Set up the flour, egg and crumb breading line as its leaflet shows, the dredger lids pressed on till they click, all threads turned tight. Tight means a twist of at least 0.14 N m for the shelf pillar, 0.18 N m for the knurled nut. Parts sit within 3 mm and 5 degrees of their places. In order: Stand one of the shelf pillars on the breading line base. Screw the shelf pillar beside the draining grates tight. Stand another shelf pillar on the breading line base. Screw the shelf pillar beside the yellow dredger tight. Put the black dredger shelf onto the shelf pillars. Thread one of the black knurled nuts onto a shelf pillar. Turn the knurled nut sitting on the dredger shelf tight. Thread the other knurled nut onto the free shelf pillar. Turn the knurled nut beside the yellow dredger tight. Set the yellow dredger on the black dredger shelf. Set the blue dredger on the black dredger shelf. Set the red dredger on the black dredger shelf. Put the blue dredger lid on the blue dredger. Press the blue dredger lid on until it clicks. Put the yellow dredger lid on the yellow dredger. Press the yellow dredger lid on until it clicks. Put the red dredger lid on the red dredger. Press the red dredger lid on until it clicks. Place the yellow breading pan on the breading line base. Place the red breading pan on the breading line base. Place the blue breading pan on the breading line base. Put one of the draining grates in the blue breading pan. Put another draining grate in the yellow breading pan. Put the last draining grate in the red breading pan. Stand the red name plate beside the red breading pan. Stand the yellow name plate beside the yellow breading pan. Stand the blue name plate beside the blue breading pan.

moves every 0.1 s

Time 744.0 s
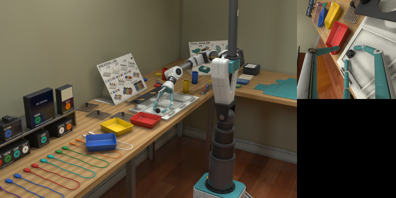C520 R515718798460565435534576556056t500466699i529517699m470518699e605659909

R498493497525501484500
R498494497526501484500
R498495497525501484500
R499496496525500485500e447452465
R499497496525500485500
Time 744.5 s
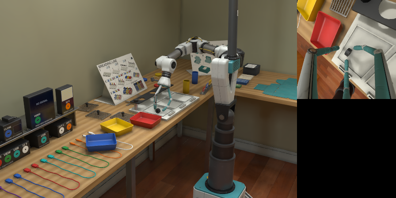C520 R515718799476589461547546575056t500466699i529517699m470518699e582637899

R499498495525500485500
R499499495524500485500
R499500496522500486500
R499500497518500489500
R500499498514500492500
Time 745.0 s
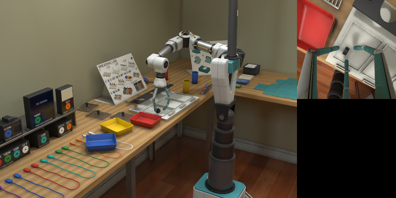C520 R515719800496600494552507585056t500466699i529517699m470518699e563624879

R501499498509500495500
hold
hold
hold
hold
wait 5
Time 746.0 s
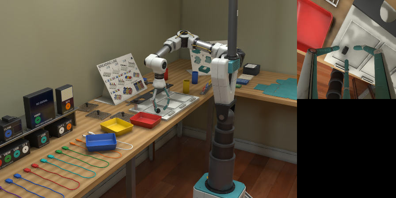C520 R516719800499600500552500585056t500466699i529517699m470518699e559622874

R503500503
R505501508
R506501510
R506500509
R505499506
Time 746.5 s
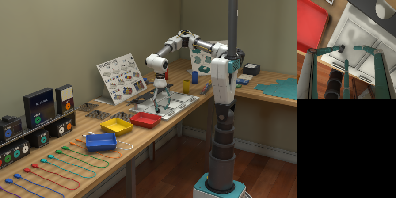C520 R518719804499600500552500585056t500466699i529517699m470518699e561622877

R504499505
R504499505
R504499505
R504499504
R503499503
